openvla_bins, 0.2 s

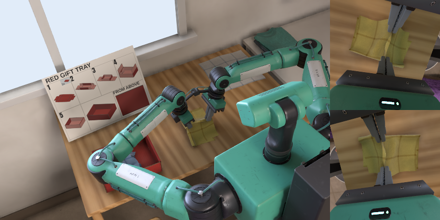R 187 32 1638, -16 77 62, -43 -62 66, 2. L 102 64 1618, 33 56 76, 45 62 -65, 2. Base. Camera 2040, -9 -68 -72

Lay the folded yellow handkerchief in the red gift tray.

127 117 113 128 130 131 8 127 117 114 128 131 131 10 128 128 128
